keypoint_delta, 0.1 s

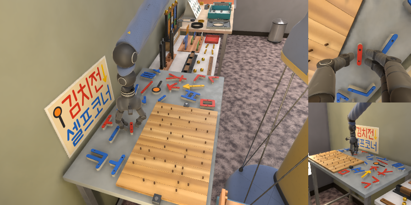R -146 685 702, -5 100 0, -99 -5 -11, 28, tips 0 -26 177, 15 25 178, -15 25 178. Base. Camera 724, -3 62 78, 100 5 0

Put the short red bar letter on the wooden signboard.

R500505500504501500496501499t500500500i500500500m500500500 B500500500
